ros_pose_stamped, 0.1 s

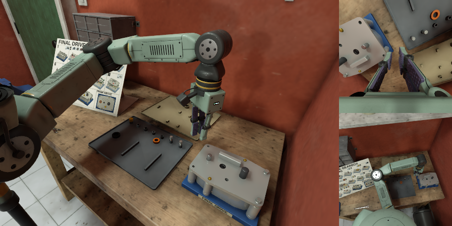R 691 -58 107, 1 -1 -100, 2 100 -1, 17. Base. Camera 410 -372 432, 40 74 -54, 89 -46 4
pose: {position: {x: 0.6910, y: -0.0583, z: 0.1068}, orientation: {x: 0.012, y: 1.000, z: -0.004, w: 0.004}}
gripper: {position: 0.0174}
base: {forward: 0.0000, left: 0.0000, turn_left: 0.000}

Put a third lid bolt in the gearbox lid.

pose: {position: {x: 0.6664, y: -0.0107, z: 0.0988}, orientation: {x: -0.005, y: 1.000, z: -0.002, w: -0.002}}
base: {forward: -0.0001, left: 0.0000, turn_left: 0.000}
